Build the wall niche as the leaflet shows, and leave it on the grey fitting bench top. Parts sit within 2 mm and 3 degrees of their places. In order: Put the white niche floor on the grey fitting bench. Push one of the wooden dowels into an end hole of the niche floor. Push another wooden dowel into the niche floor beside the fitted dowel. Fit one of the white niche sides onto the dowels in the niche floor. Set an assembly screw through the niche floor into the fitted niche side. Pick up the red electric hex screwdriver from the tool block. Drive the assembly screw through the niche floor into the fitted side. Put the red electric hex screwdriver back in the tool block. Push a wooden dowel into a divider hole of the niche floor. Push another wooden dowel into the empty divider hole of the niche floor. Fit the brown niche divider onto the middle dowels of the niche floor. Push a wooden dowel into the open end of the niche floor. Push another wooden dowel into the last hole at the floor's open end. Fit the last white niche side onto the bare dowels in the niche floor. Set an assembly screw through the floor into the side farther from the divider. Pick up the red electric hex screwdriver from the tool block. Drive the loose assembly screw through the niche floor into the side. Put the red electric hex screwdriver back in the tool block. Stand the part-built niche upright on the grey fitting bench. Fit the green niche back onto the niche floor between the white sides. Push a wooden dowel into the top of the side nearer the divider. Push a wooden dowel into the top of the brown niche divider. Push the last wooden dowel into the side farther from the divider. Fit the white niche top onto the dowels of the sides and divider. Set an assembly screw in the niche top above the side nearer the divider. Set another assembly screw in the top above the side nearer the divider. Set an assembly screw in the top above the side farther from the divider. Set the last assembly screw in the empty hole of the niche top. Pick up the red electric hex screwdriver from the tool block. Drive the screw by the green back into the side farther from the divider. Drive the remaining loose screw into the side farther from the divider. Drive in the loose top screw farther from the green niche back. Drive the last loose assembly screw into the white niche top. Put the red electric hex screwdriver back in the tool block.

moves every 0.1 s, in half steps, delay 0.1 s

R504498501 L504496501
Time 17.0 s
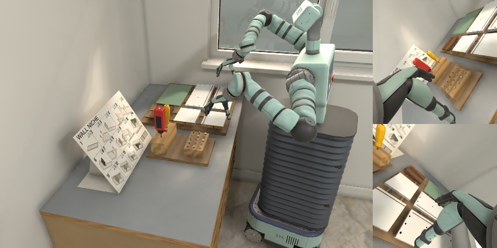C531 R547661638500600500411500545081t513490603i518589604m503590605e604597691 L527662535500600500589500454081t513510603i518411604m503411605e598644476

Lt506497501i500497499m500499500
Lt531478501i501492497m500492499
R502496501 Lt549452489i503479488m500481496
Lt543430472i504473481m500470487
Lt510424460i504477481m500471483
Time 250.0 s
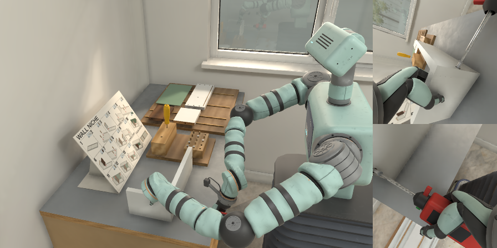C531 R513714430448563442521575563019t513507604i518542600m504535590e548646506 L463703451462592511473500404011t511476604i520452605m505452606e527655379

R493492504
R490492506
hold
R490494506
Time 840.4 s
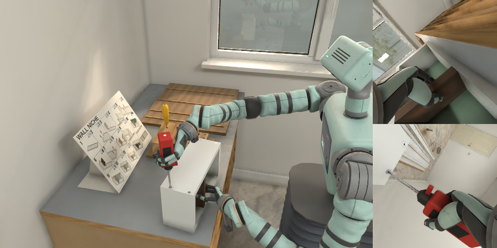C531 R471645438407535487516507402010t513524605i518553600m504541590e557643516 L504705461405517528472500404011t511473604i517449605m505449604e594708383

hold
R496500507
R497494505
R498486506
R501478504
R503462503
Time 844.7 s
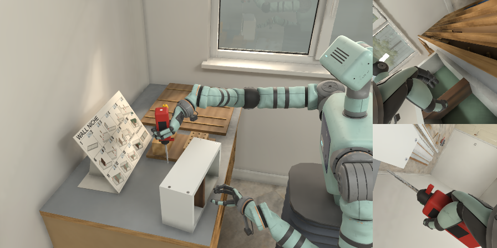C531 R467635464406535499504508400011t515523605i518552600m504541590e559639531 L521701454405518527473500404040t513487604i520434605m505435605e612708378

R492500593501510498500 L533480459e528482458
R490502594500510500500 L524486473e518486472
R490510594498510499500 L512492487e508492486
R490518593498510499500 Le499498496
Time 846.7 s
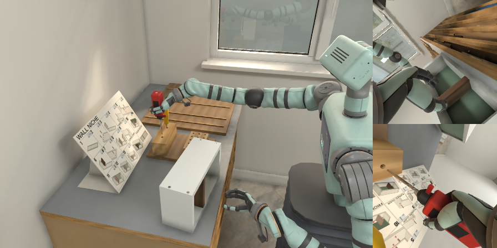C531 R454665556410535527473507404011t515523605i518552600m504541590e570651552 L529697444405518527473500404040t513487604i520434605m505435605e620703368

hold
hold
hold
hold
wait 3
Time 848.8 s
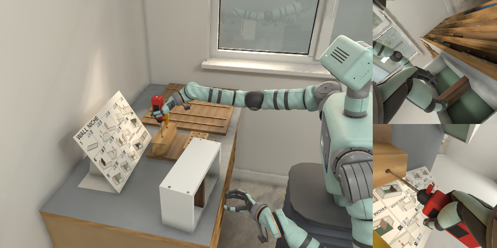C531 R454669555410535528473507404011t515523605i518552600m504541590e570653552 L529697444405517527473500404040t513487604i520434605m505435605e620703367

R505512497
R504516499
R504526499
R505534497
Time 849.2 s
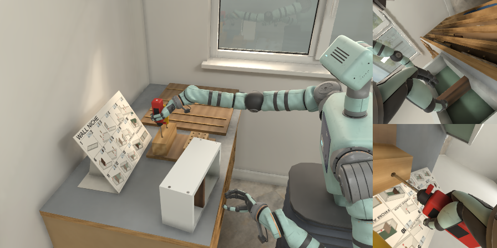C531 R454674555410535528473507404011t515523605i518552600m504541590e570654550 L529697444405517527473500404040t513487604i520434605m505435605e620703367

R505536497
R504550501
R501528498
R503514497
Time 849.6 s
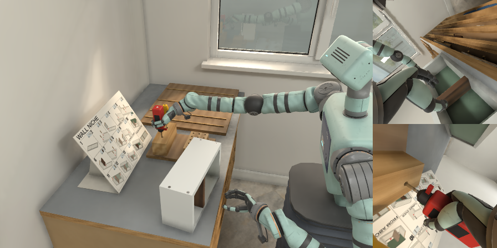C531 R454682555411535528473507404011t514523605i518552600m504541590e569656547 L529697444405518527473500404040t513487604i520434605m505435605e620703367

hold
hold
hold
R501502498t502526492i499484494m501489491
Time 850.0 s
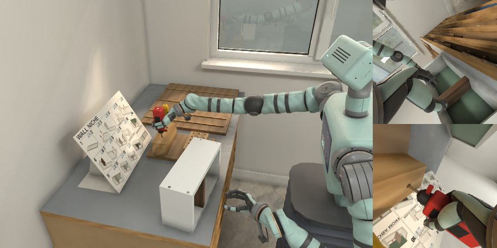C531 R454683555410535528473507404011t514523605i518552600m504541590e568656546 L529697444405517527473500404040t513487604i520434605m505435605e620703367

Rt501509498i500494498m500496497
Rt500499500i501500500m500499500
Ri501501500m500501500
Rt501500500i500501500
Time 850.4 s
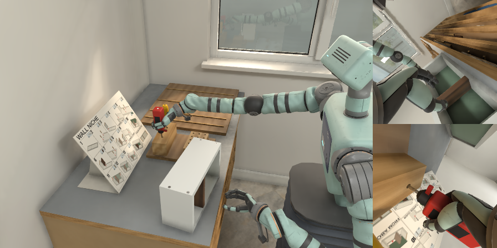C531 R454684554411535528473507404016t514520605i518554601m504542591e568656546 L529697444405517527473500404040t513487604i520434605m505435605e620703367

Rt501500500i500501500m500501499
Rt500494499i500508502m500509505
Rt500487499i501517504m500521510
Rt499481498i502529503m500534512
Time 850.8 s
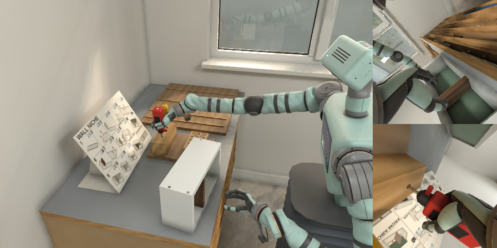C531 R454684554411535528473507404025t514516605i518559602m504548594e568656546 L529697444405517527473500404040t513487604i520434605m505435605e620703367

Rt499476497i502527501m501531508
Rt499477497i501516500m501521504
Rt500483497i500503500m501508501
Ri500496501m501502500
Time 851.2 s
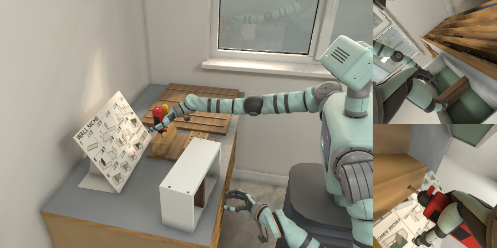C531 R454684554411535528473507404081t513489603i520589604m505582605e568656546 L529697444405517527473500404040t513487604i520434605m505435605e620703367

Rt500501500i500499500
Rt500514504m500499500
Rt500516505 L502498501
Rt500514503i500501500m500496500
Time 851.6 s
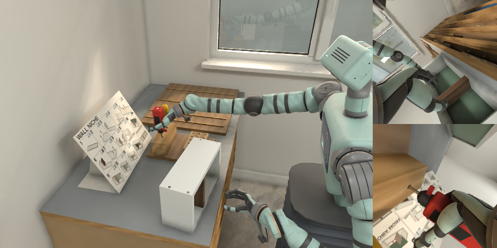C531 R454684554411535528473507404079t513491604i520584606m505582605e568656546 L529697444405517527473500404040t513487604i520434605m505435605e620703367

Rt500507501i500498500
hold
Ri500497501m500498500
Rt499502500i500499500m500498500
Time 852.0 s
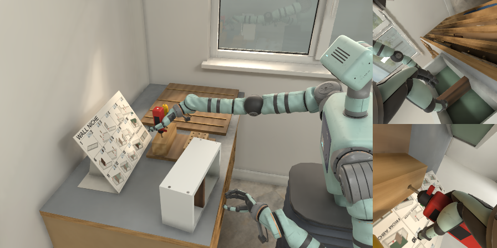C531 R454684554411535528473507404067t513501605i520582606m505579605e568656546 L529697444405517527473500404040t513487604i520434605m505435605e620703367

R506494500m500498500
R519488497i500498500
R534480490
R549476486t501500500i500503499m500503500
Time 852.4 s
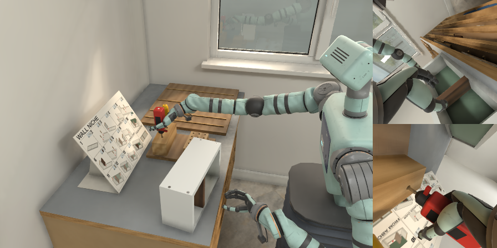C531 R456683554411535528473507404063t512502605i519578607m505577605e571659549 L529697444405518527473500404040t513487604i520434605m505435605e620703367

R556476484t500494499i501506498m500506500e557524558
R557476480e554512555
R557476480i501506498e551506549
R558470482e548500544
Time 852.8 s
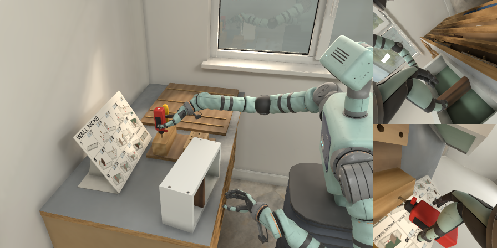C531 R468679550411535528472507404071t512497605i520579607m505582605e583665562 L529697444405517527473500404040t513487604i520434605m505435605e620703367

R560466483i500504498e547494541
R558462482i500504498
R552460485
R540468490
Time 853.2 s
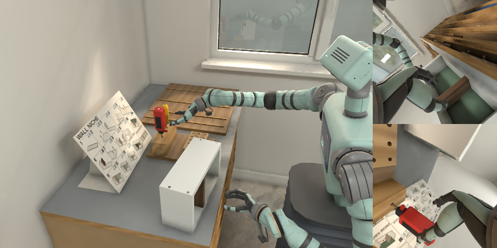C531 R481672546411535528473507404073t512496604i520580607m505583605e594664571 L529697444405517527473500404040t513487604i520434605m505435605e620703367

R527478493
R514486495
hold
hold
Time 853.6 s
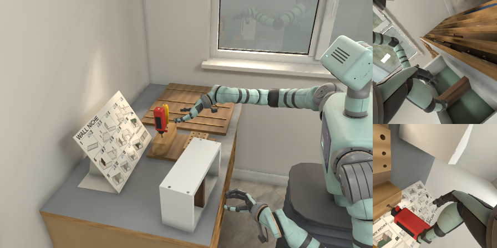C531 R486668545411535528473507404073t512496604i520580607m505583605e599663575 L529697444405517527473500404040t513487604i520434605m505435605e620703367

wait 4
R500498500
hold
R501496498
hold
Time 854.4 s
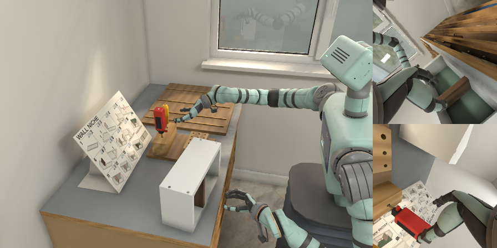C531 R485668546411535528473507404073t512496604i520580607m505583605e598663575 L529697444405517527473500404040t513487604i520434605m505435605e620703367

hold
hold
hold
hold
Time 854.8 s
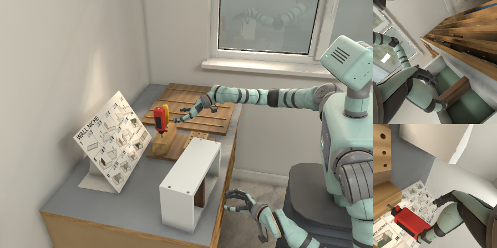C531 R485668546411535528473507404073t512496604i520580607m505583605e598663575 L529697444405517527473500404040t513487604i520434605m505435605e620703367

hold
hold
hold
hold
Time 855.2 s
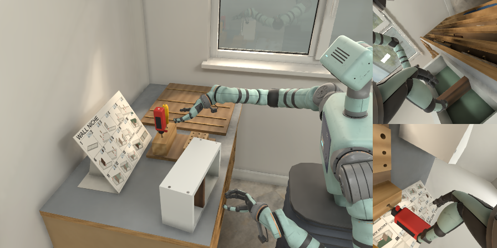C531 R485668546411535528473507404073t512496604i520580607m505583605e598663575 L529697444405517527473500404040t513487604i520434605m505435605e620703367

done
